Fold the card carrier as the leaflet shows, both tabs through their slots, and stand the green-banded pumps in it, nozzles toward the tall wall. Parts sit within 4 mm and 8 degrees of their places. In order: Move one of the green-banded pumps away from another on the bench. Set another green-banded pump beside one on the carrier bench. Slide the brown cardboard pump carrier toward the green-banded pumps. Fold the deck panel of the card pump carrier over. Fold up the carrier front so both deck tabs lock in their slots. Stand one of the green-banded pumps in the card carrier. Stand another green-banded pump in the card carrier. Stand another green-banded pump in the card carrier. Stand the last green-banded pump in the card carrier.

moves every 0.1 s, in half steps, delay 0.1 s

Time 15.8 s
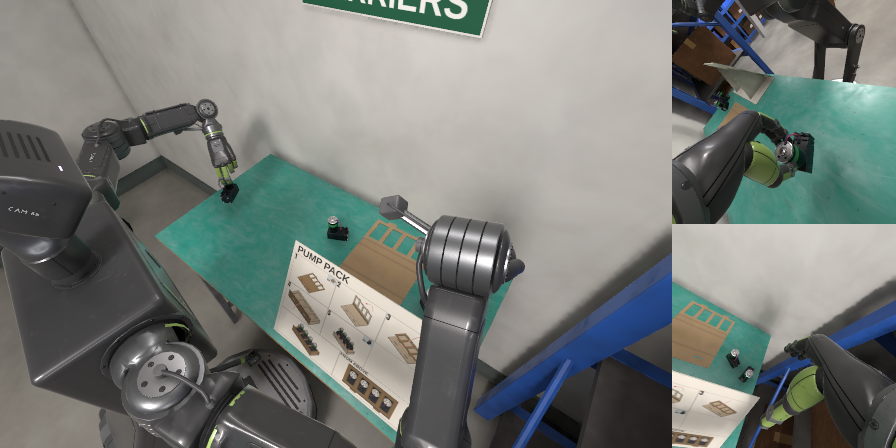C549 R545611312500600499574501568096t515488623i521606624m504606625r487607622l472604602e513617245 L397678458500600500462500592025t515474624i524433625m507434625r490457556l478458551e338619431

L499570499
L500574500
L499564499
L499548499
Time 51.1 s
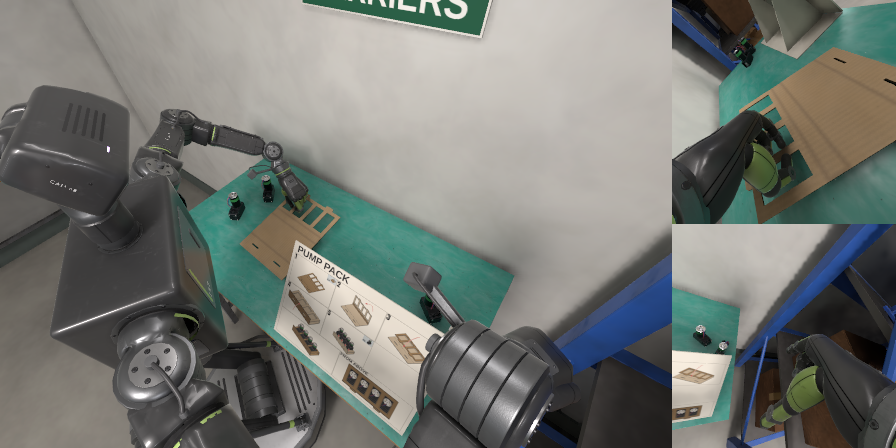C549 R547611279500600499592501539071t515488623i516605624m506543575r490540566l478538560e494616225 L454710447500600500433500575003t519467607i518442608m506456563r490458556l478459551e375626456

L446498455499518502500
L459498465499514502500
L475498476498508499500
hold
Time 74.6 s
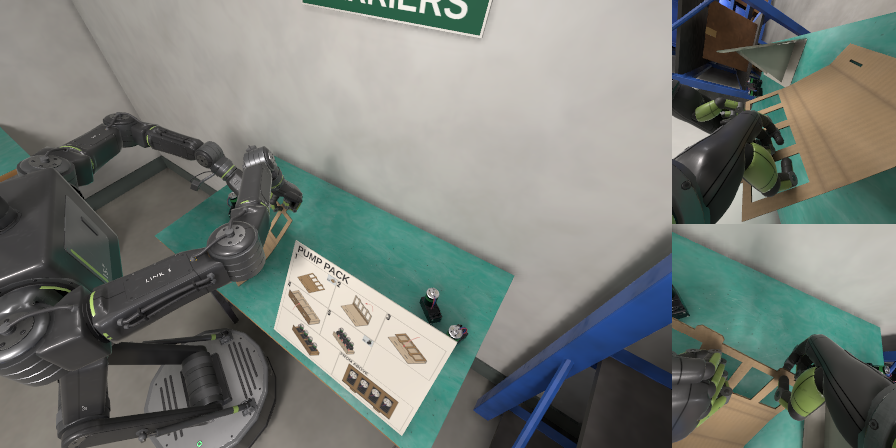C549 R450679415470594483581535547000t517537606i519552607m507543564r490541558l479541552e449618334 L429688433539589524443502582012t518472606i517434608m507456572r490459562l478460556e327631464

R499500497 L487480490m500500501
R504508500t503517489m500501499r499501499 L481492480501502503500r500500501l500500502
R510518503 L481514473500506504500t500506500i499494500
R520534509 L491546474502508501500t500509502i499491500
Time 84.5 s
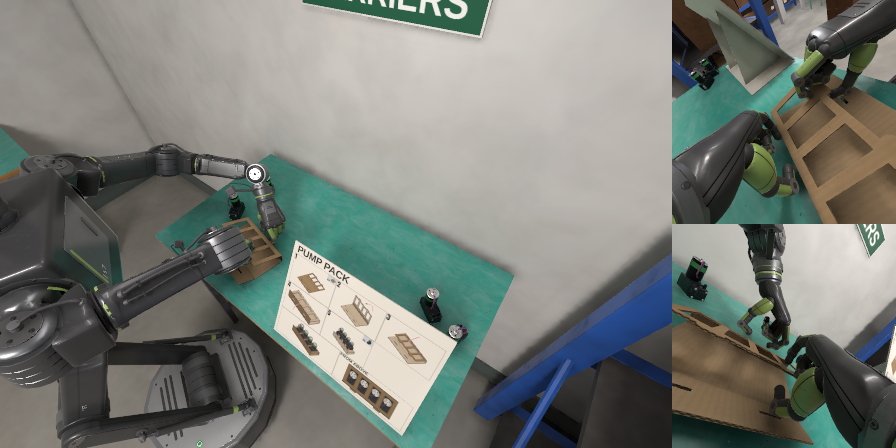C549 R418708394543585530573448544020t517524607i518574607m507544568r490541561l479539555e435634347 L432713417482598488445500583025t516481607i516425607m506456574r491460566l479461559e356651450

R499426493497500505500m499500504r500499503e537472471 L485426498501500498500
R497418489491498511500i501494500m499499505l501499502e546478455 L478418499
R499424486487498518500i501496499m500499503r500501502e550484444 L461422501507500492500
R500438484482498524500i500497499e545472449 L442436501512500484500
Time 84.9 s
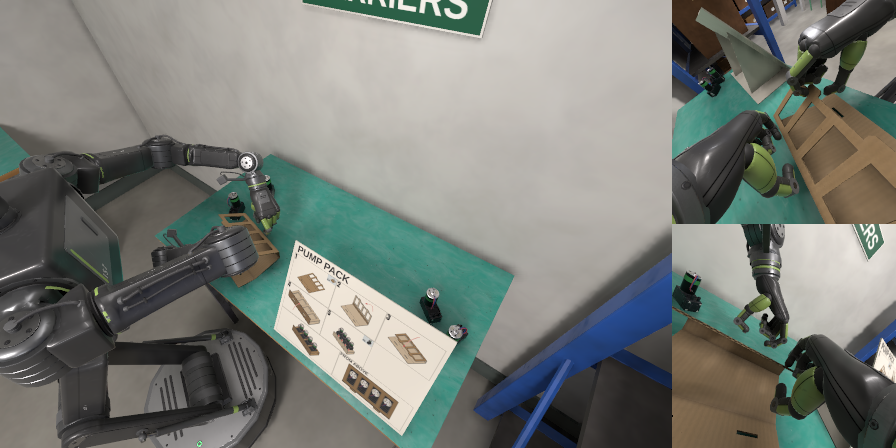C549 R418694393539588527575453546016t517526606i517569608m506544574r490539564l478539558e442629341 L429699418483598489444500583025t516481607i516425607m506456574r491460566l479461559e352646455

R498448483479496529500i500497499e537448459 L427446502516500477500
R495456484478496531500i500499500e531448462 L418454502517500475500
R497460485479498529500i500501500e526460462 L417458501517500475500
R499464486481498526500 L418460502517502475500
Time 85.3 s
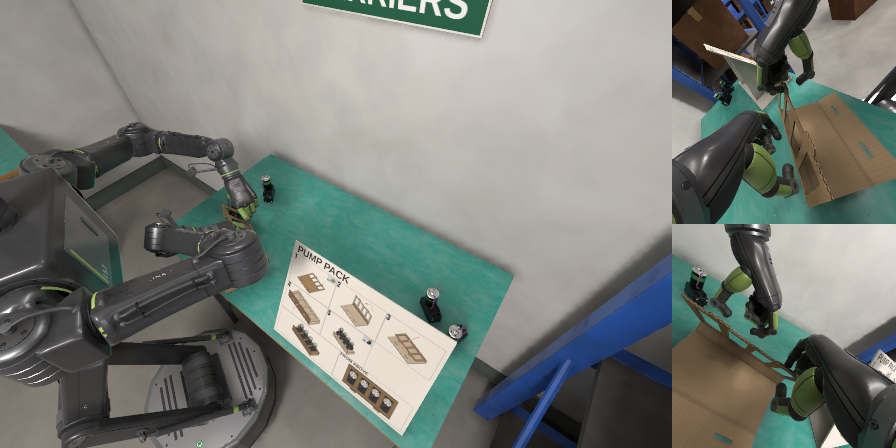C549 R417683389519597513581477553013t517526606i517566607m506543575r490540566l479539559e450620332 L415687420499600500444500583025t516481607i516425607m506456574r491460566l479461559e332638462

R500476488489498515500 L428464501516502477500
R499492493497498505500 L443472500513500482500
L469482498508500491500
L489492499
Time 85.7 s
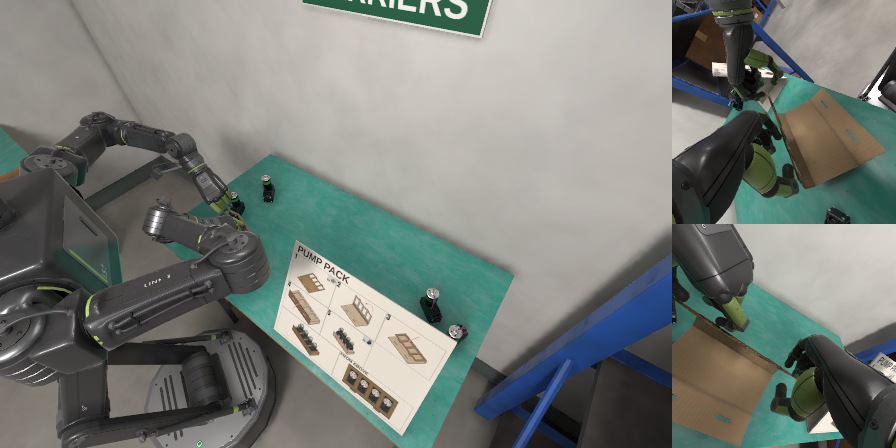C549 R416679387507600504583492556014t517526606i517568608m506543575r490540566l479539559e453616327 L400679421516598511444500583025t516481607i516425607m506456574r491460566l479461559e310628462

hold
hold
hold
hold
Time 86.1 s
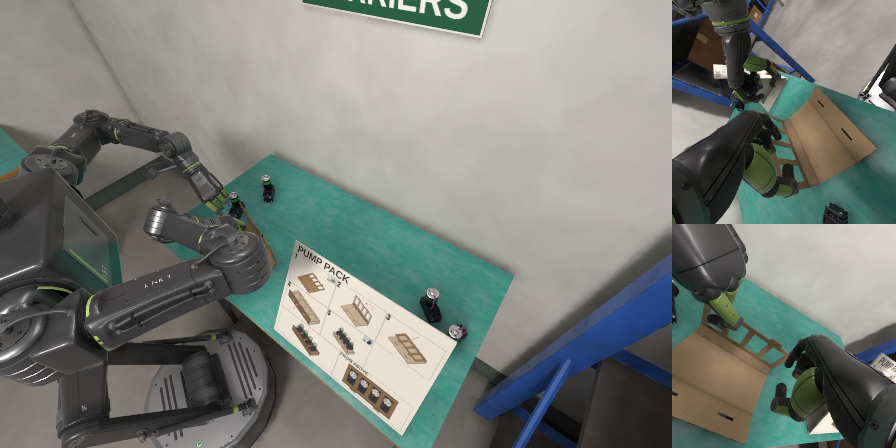C549 R417679387507600504583492556014t517526606i517568608m506543575r490540566l479539559e453616326 L399679421517598512444500583025t516481607i516425607m506456574r491460566l479461559e309627462

hold
R498498496
hold
hold
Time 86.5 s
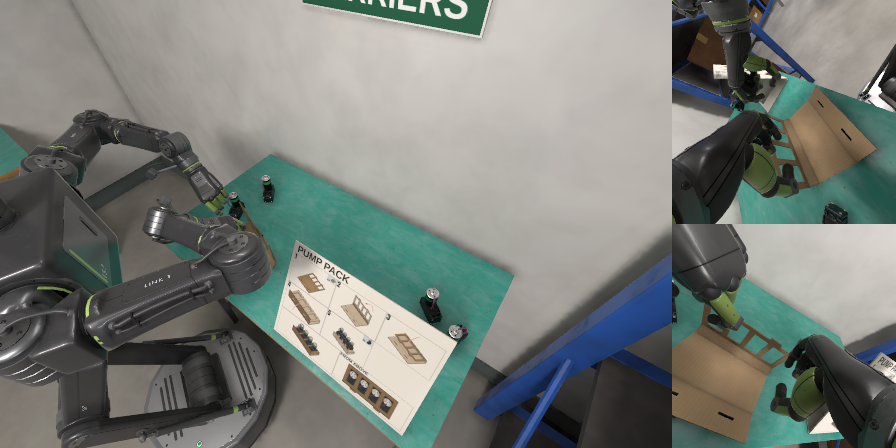C549 R416679387508600504583491556014t517526606i517568608m506543575r490540566l479539559e453616327 L399679421517598512444500583025t516481607i516425607m506456574r491460566l479461559e309627462

R517500514 L483512477504500493500
R534502533 L466524458510498487500
R546502544 L460526450511498485500
R552504550t500502500 L466530455511498485500
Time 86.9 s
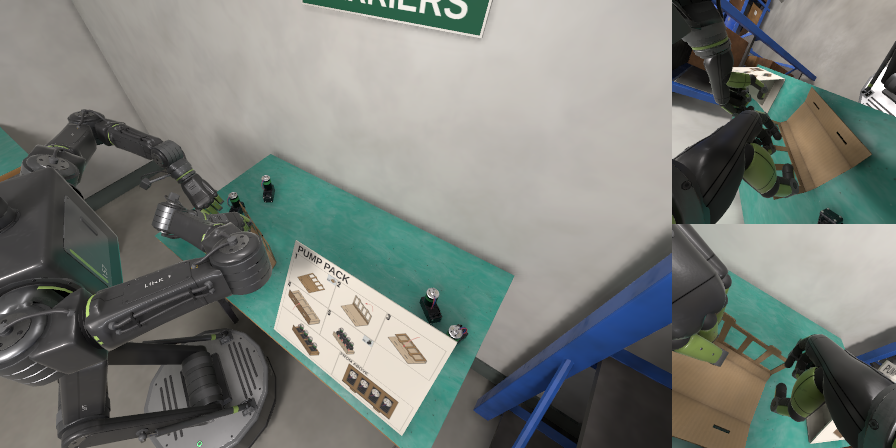C549 R420679390507600504583492556014t517526606i517568608m506543575r490540566l479539559e453616326 L396682417521596515444500583025t516481607i516425607m506456574r491460566l479461559e305626461

R552506550503500499500t500504499i500497499m500500499 L484554468514500480500
R549506548504500498500t500503500i500497500 L506580478517500475500e497552489
R532510532508500491500t501504499i501495499m500500498r500500499 L526594483521502471500e503586483
R515514513513498482500t500499501i500500501m500501500r500501500 L540596486523502467500e506606469
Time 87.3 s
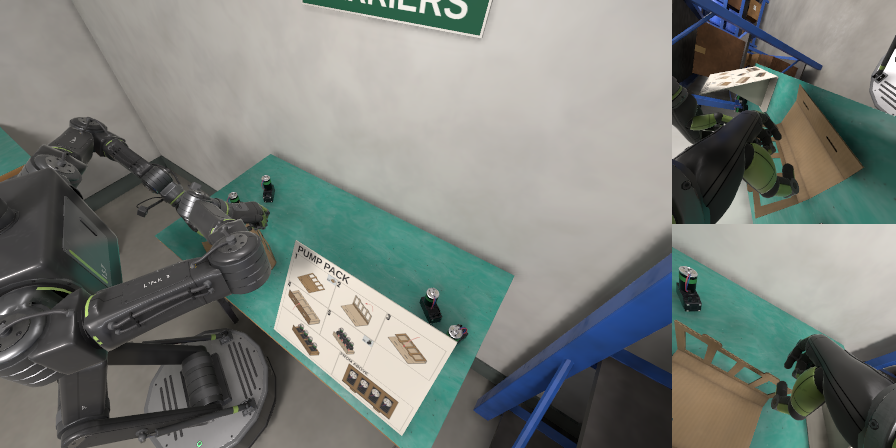C549 R432681403509599505583490555010t517529606i518565607m506543574r490540566l479539559e453615327 L394696410537589526443500582025t516481607i516425607m506456574r491460566l479461559e302630459

R502508501512498484500t500501499i500497499 L547590490521500471500e510604462
Rt500499501i500501501r500500501 L548584493518500476500
L536564497513500482500
L519542504
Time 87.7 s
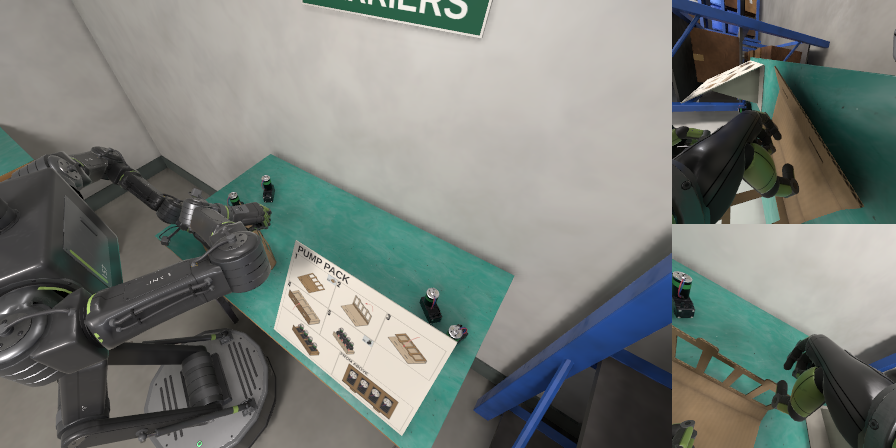C549 R433683404517598511581479555009t517530606i518564607m506544574r490540566l479539559e452617328 L404715408554576537443500582025t516481607i516425607m506456574r491460566l479461559e305652452

Rt500499500 L507524504
L502512501
L501506498
hold
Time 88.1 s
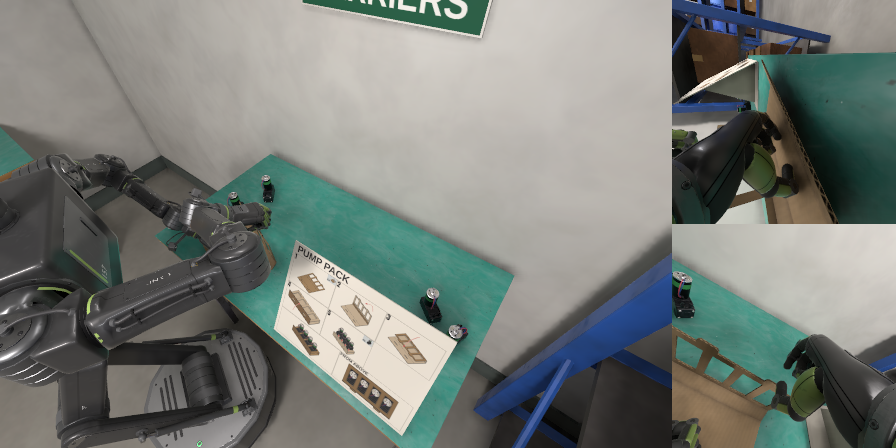C549 R433683404517598511581479555010t517529607i518565608m506544574r490540566l479539559e452617328 L405719409556574538443501582025t516480606i516425607m506456574r491460566l479461559e305657449

R501500498 Lt501501500i500500501
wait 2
Lt502501501
Li500499502
Lt503500501
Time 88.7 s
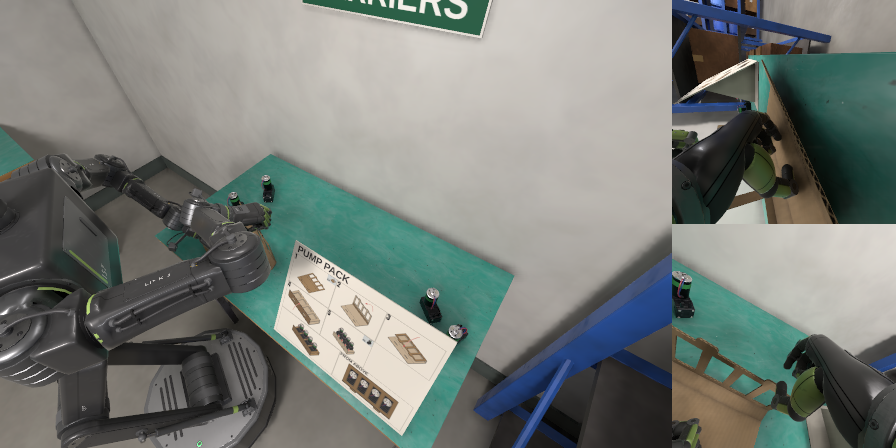C549 R433683404517598511581480555010t517529607i518565608m506544574r490540566l479539559e452617328 L406719409556574537443501582025t516481606i516426607m506456574r491460566l479461559e305657449

R501498498 Lt502500501
Li499498502
Lt503500500
hold
R499502497 Li500497501
R496514495499500502500
R493528492498500503500t500505500i500495500
R495534493 Lt503501501
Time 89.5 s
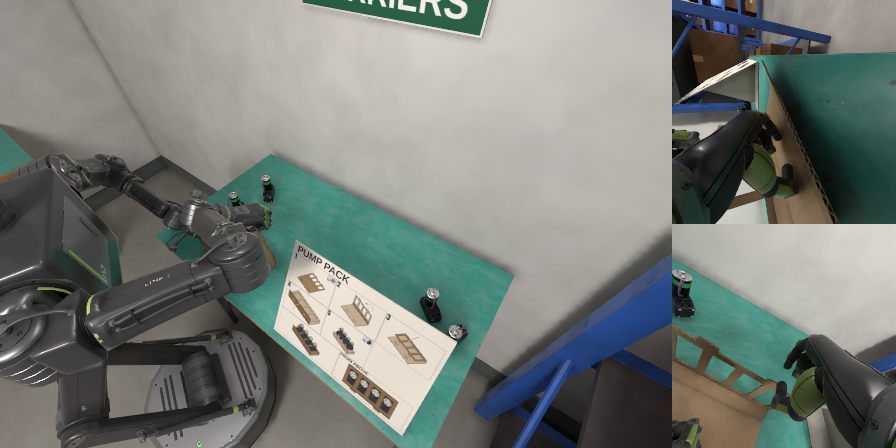C549 R433685404517598511581480555010t517529607i518565608m506544574r490540566l479539559e452618328 L406719409556574537444501583025t516481606i516426607m506456574r491460566l479461559e305657449

R498532496i500495500
R501520498i501495500
R501510498t500502500i501495500 Li499497502
Ri501495500
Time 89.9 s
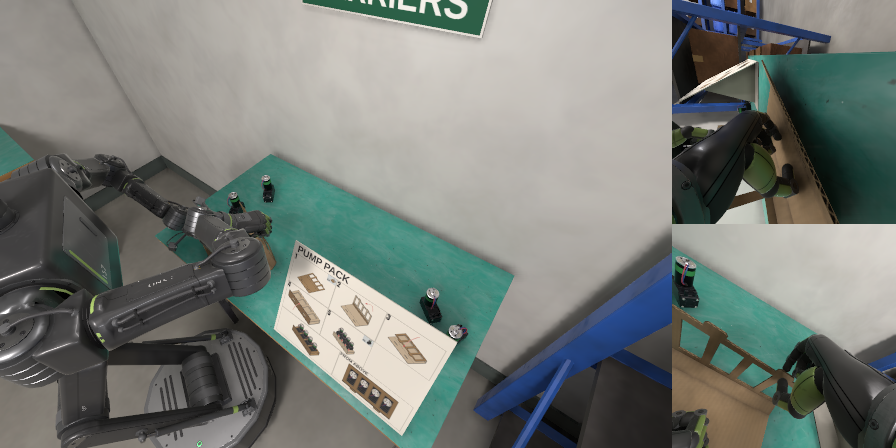C549 R432691404516598510581481556003t518534607i518559608m506544574r490540566l479539559e452622329 L406719409556574537444501583025t516481606i516426607m506456574r491460566l479461559e305657449

Rt500503500i500495500
Rt500503500i500495500
Rt500503500
Rt500503500i500500499 Lt503502501
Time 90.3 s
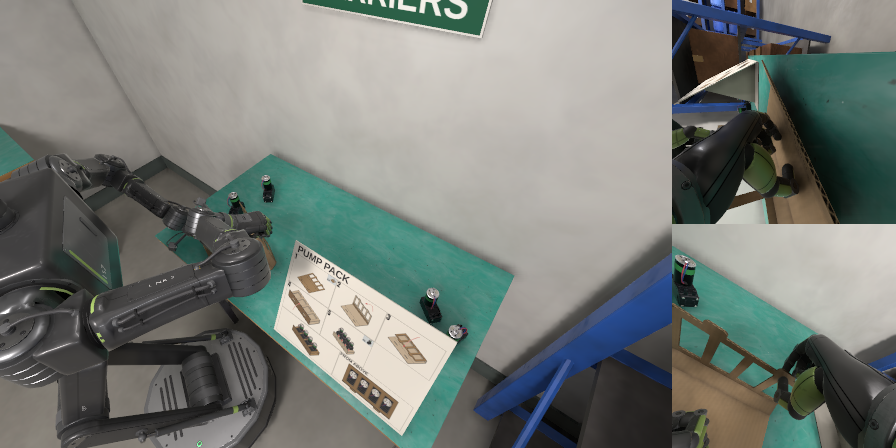C549 R433692404516598510581481556000t518536607i519553609m507544574r490540566l479539559e452622329 L406719409556574537444501583025t516481606i516425608m506456574r491460566l479461559e305657449

Rt500503498i501495497r500500499
Rt501510493i502489492m500500497r500500497l500501498 Li500497502
Rt502516488i504483487l501500497 Li499497502
Rt503517488i504483487m500500497r500500497 L497506501
Rt502518488i503482487m500500497r500500497l501500498
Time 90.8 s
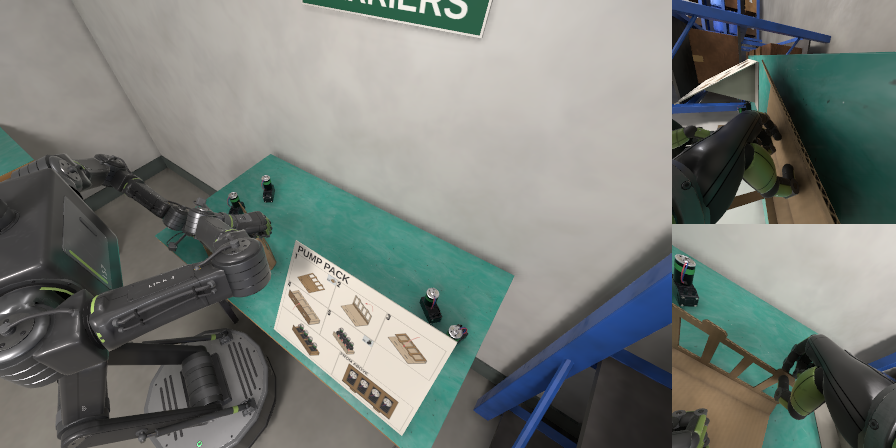C549 R433692403516598510581481556000t518538606i520551608m507544571r490540564l479539557e452622329 L406719409556574537444501583025t516481606i516425608m506456574r491460566l479461559e305657449

R499498497500500500500m500500497r500500497l500500498
Rm500500497r500500497l500500498
Rt503519487m500500497r500500497l500500498
Lt502501501
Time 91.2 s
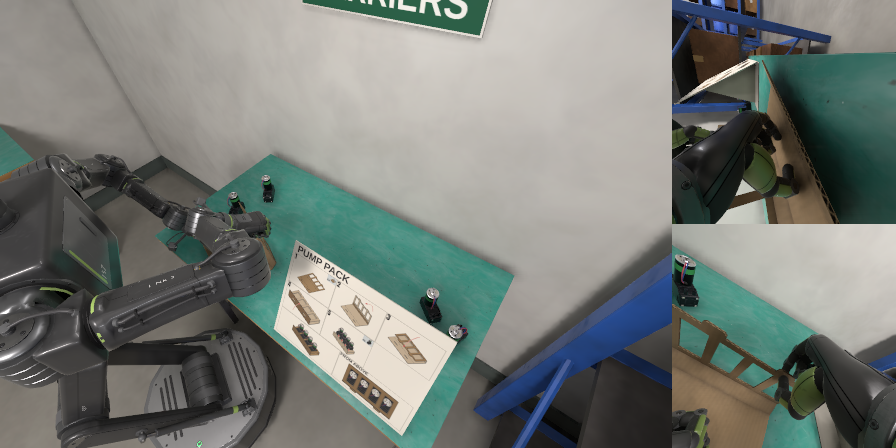C549 R432692403516598510581482555000t518537607i519551608m507544568r490540561l479539555e452622329 L406719409556574537444501583025t517481606i516425608m506456574r491460566l479461559e305657449

Rm500500497r500501497l500501498
Li500497501
Rm500500497l500501498
hold
Rm500501498r499501499l500501499
Li500498500
R496498495
R487498490r500502499l500501500 L500510500t503502501
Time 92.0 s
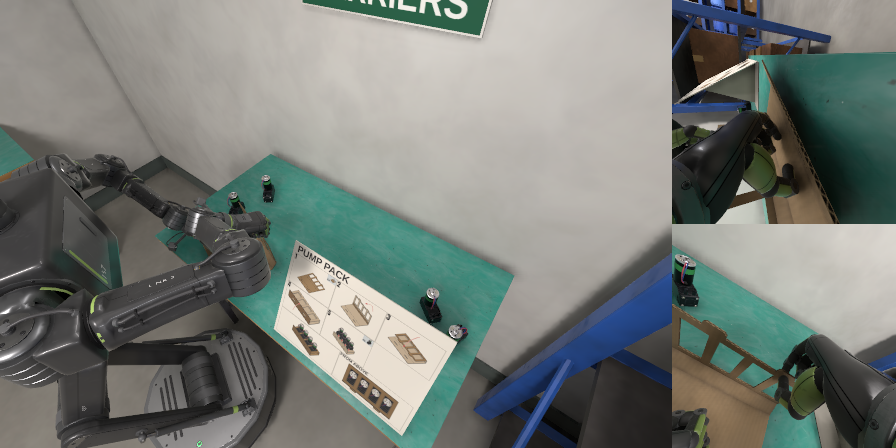C549 R432692403516598510581482555000t518537607i519551608m507545563r490542556l478541551e452622329 L406719409556574538444501583025t516481606i516425608m506456574r491460566l479461559e305657449

R478500483501498498500
R471502479 L497510501
R466506474501498498500
R465512473 Li500499501
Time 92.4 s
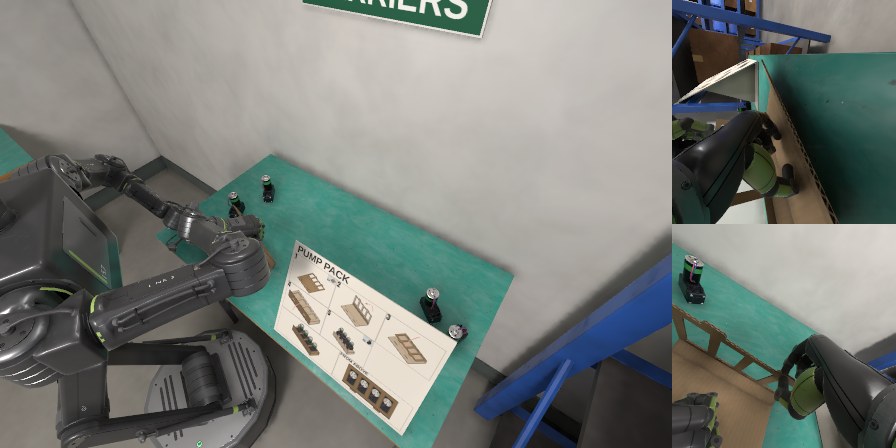C549 R428692400517598511580480556000t518537607i520551608m507545562r490543556l478542551e451623329 L406719409556574538443501582026t516481606i516424607m506456574r491460566l479461559e305657449

R466514474500500500500
R473514478 Lt504502501
R479512484 L498500499
R486510488t503521485i504483488 L495484497i500500501
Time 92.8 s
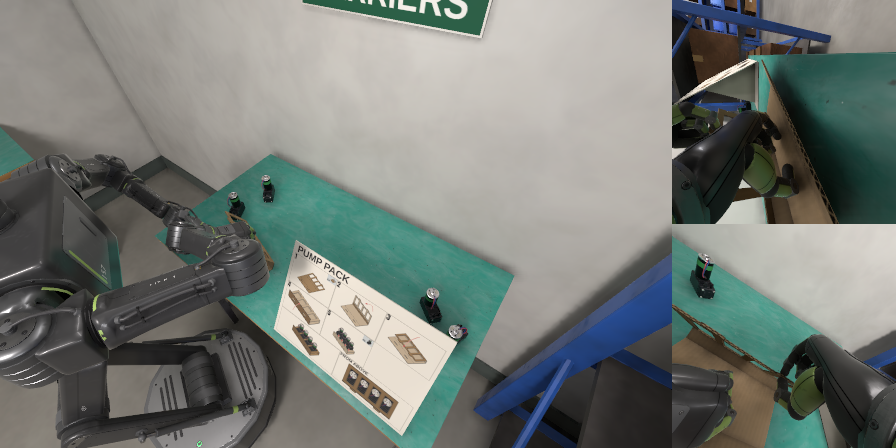C549 R421694396517598512580479556000t518536608i520551607m507545562r490543556l478542551e450625331 L406719409556574538443501582026t516481606i516424607m506456574r491460566l479461559e305657449

L484454500496498507500t504502502
L467422506492498514500t499500501i500501500
R496502495i504484489 L456408512485498522500t497499499i500501499
L453406517480498528500t496498499i500502500
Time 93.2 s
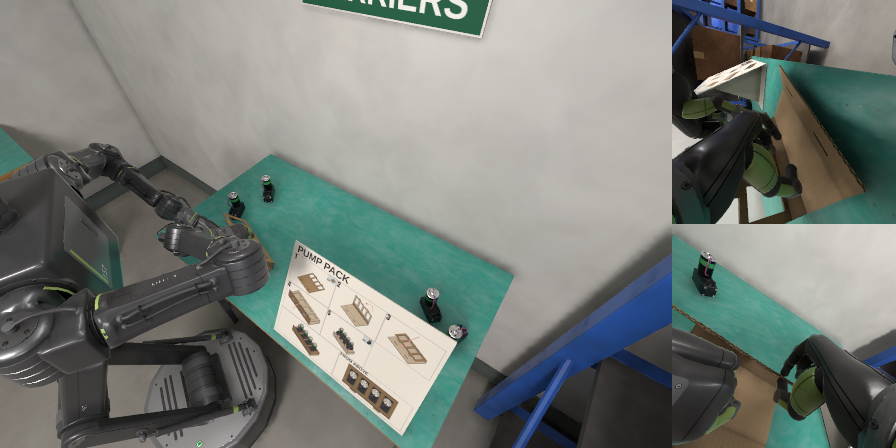C549 R420695395518598512580479556000t518535608i519551607m507545562r490543556l478542551e450626331 L400708410549580535443500582027t519483608i516424608m506456574r491460566l479461559e304650453

L466412520478500531500t498494499i500505500
L484418521481500530500i501505500
R498504495500500500500 L507430520480500528500i501505500
R493508492503502495500 L531448522479500529500i500504500
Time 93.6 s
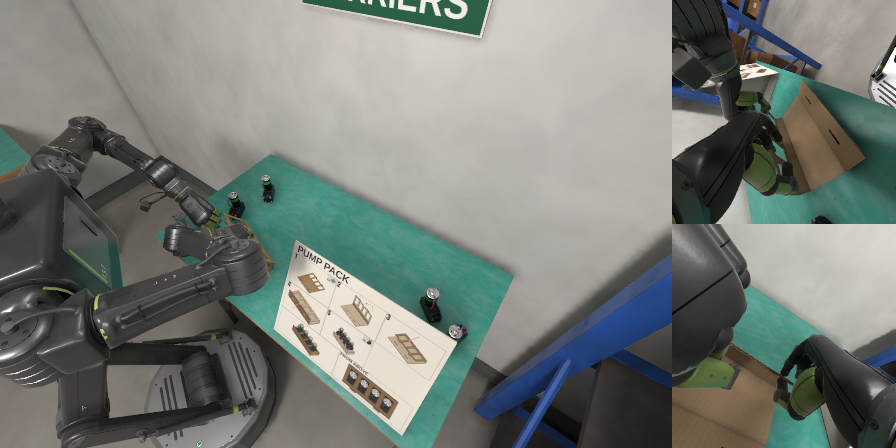C549 R420695395518598512580479556000t518535608i519551607m507545562r490543556l478542551e449627331 L394691415530593522442499582020t517477607i517429608m506456574r491460566l479461559e302630460

R486512488508504491500 L549472519479500529500i500503500e566526514
R481518485510504487500t503522483i504484490e483538513 L558498512480500528500t500498500e579536510
R479526481510504487500e479548513 L550522505481500526500t500500499i500502499
R475532479510504487500e472534525 L534540501483500522500t501497499i501505498m500500498r500500498l500500499
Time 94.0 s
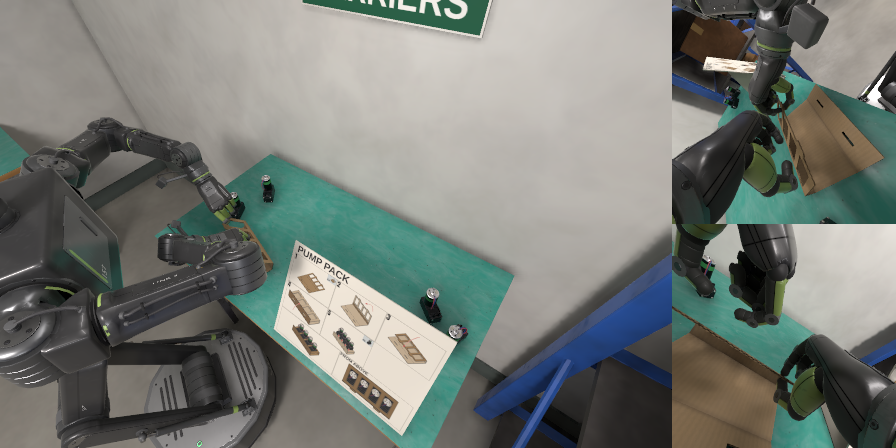C549 R417698393526595517579469553000t518535608i519551607m507545562r490543556l478542551e447631334 L404687418510599507443500582016t517475607i517432608m506456574r491460566l479461559e315633462

R473534478511502485500i503485492e464510544 L515550497487498518500t501500500i500501500m500501500r499500500l500500501
R475536479511502485500e456500553 L501552494490498513500t500497499i500502499m500500499r500500499l500500499
R479536484511502485500e453504551 L498552492494500510500t500499501i500497501m500500501r500500501l500500501
R486532488507502488500e460510537 L498544495496500507500
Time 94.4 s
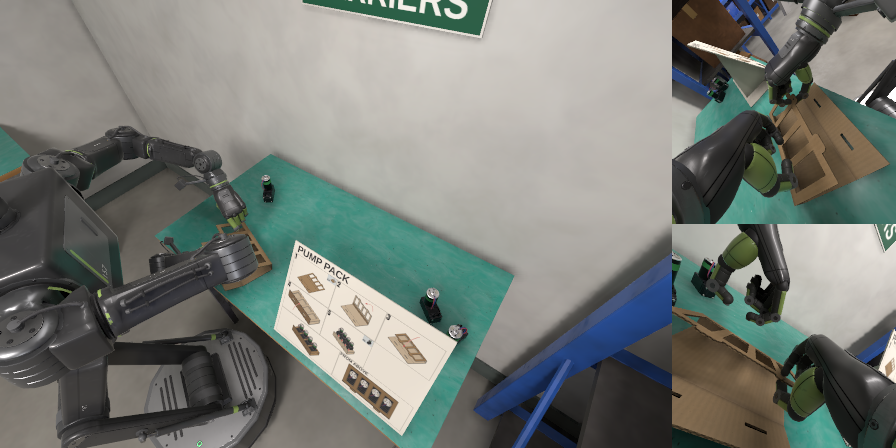C549 R413704389536590525575456549000t518533609i520551606m507545562r490543556l478542551e440635342 L406699418497600498442500582013t517474606i518435607m506456573r490460565l479461559e324641461

R492524491505500491500t503525481i503486494e470510524 L501532498498500503500
R495514493 L499520497
R498508495 L499510497
hold
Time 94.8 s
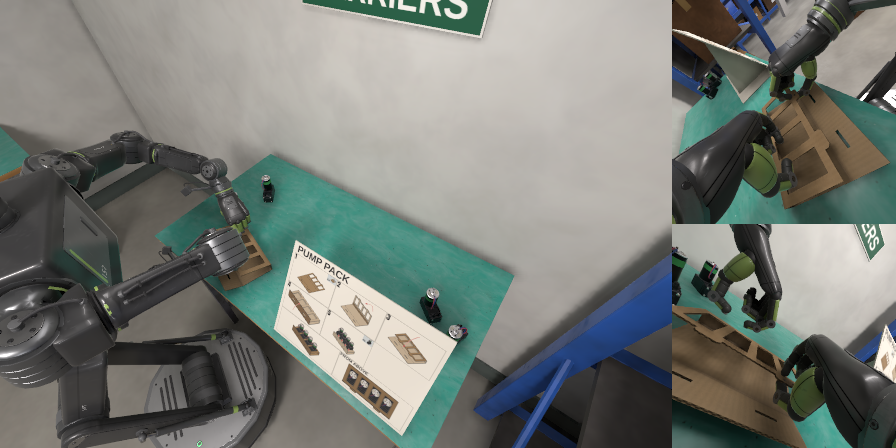C549 R411708388542586529572449547000t518533609i520551605m507545562r490543556l478542551e433636348 L406705417494600496442500582014t517473607i518432608m506456574r490460566l478461560e326644460

Rt503525480i503487496
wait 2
L499498497
hold
L491510492
Rt503526479i502488497 L481522489500502500500t500496500i500504500
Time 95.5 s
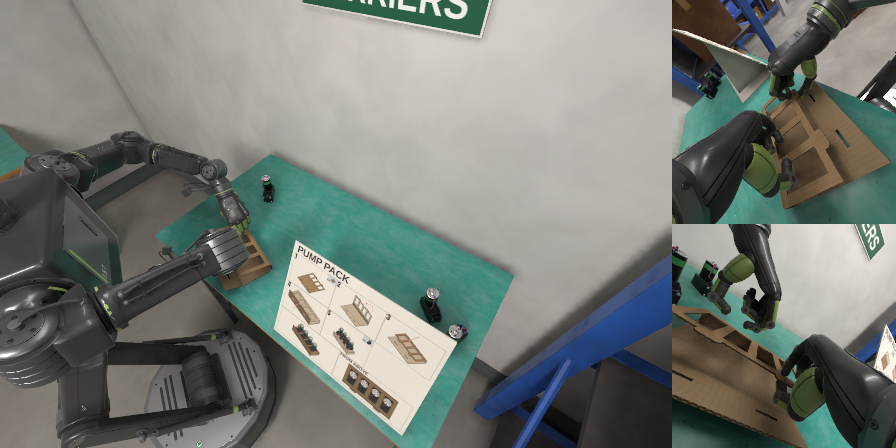C549 R411708388542586529572449547000t518533609i520551605m507545562r490543556l478542551e433636348 L406706417494600496442500582014t517473607i518432608m506456574r490460566l478461560e326644460

L479524488t500495500i500505500
L487518490i500505500
L494510494i500505500
L498502496i500505500
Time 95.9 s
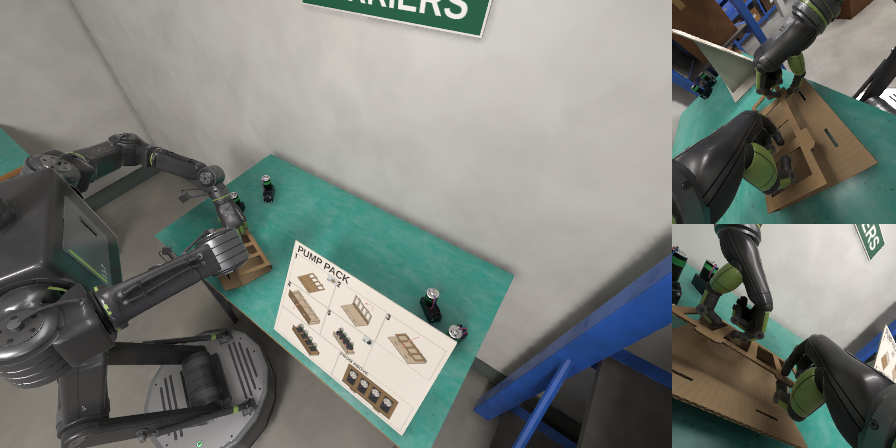C549 R411708388542586529572449547000t518533609i520551605m507545562r490543556l478542551e433636348 L403711416494600496443500582007t517469607i518437608m506456574r490460566l478461560e324645459

Rt503526478i502488498 Lt500499500i500505500
Lt500498500i500501500
Lt500497499
Lt500496499
hold
Rt502524481i501490499 Lt500500499i500503498
Rt501511493i501495500 Lt501498498i501505497m500500499r500500499l500500499
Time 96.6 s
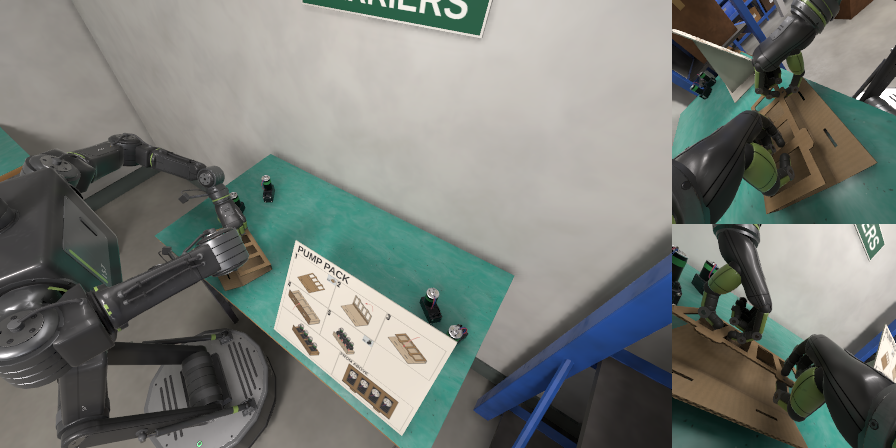C549 R411708388542586529572449547000t518533609i519551606m507545562r490543556l478542551e433636348 L402711415494600496443500582002t517465606i518439608m506456574r490460566l478461560e324646459

Rt500499500i499500500 Lm500500498r500499498l501500498
R501504498t500497500i499502500 Li501505498m500500497r500500497l501500497
Rt500495499i499504500 Lt501496498i501506497m500500497
Rt500489497i498517502m500499504r500498504l501498502 Lt501495498r500500498
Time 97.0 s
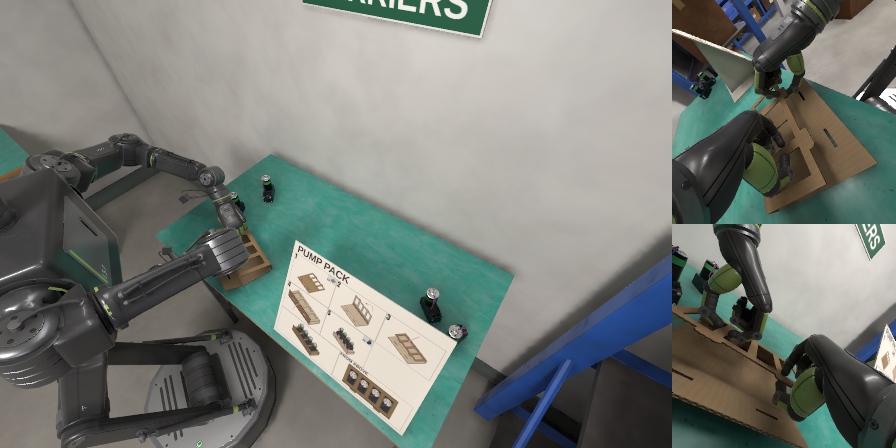C549 R411708388541586529572450547002t518531610i520551605m507545562r490543556l478542551e433636348 L403711415494600496443500582002t518466606i518440608m506456572r490460564l479461558e324646459

Rt499491498i497520502l500499503 Li501507497m500500498r500499498l500499499
Rt499497498m500500506r500498507l501498505 Lt501493497l500499499
Rt499502499i499504501m500500506 Li502508496r499499498l500499499
Rt500503499m500500506l500500502 Lt501492497m500500499l500500499
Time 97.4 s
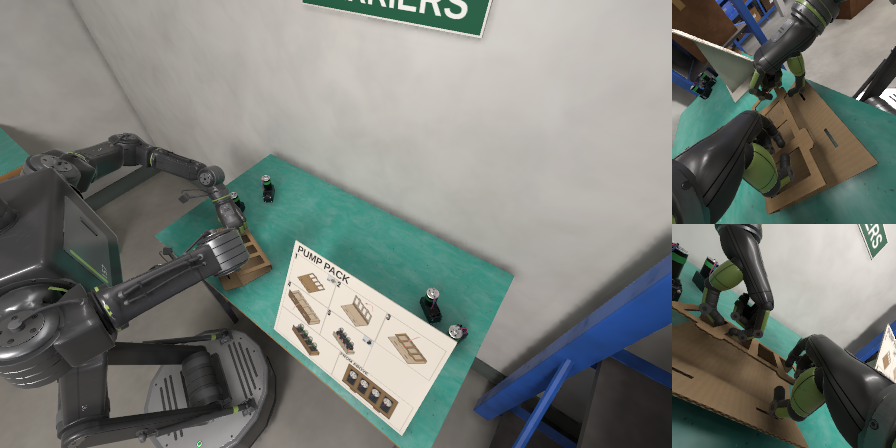C549 R411709388541587528573450548021t517522608i517570607m507544567r490541560l478540554e433637348 L403711415494600496443500582003t517466606i518440608m506456570r491459562l479460556e324646459

R499498497m500499505r500500502l500500502 Lt501491496i502509495l500500499
R492496493499500502500i500498500r500500502
R485494487498500503500t500501500i500499500r500500502 L498502496501502498500t500490495i501511494m500500498r500500499l500500499
R476484482496502507500r500500502l500500502e507514488 L498504496
